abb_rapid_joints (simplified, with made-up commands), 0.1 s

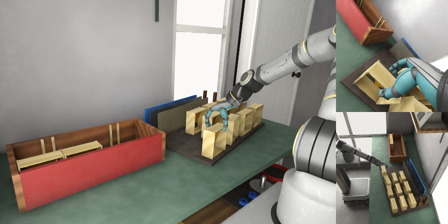R joints 86 39 59 106 -8 26 -47, 476 -211 125, 2 0 -100, 98 20 2, 54, tips 13 6 104, 20 72 106, 6 73 106. Torso joints 587. Base. Camera -30 439 428, 74 -60 -30, -62 -78 2
MoveAbsJ [85.9,38.6,59.1,106.1,-7.5,25.8,-46.6], v10, fine, tool0;
g_MoveTo 54.0;
Set_thumb [12.7,5.9,104.5];
Set_index [20.2,72.4,105.6];
Set_middle [5.6,72.6,105.6];
Set_torso [586.6];
Set_base [0.0,0.0,0.0];

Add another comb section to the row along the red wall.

MoveAbsJ [85.8,38.7,59.0,106.3,-7.6,25.4,-46.5], v20, fine, tool0;
g_MoveTo 53.8;
Set_thumb [12.8,6.2,105.2];
Set_index [20.2,71.8,105.6];
Set_middle [5.5,72.0,105.7];
Set_base [0.0,0.2,0.0];
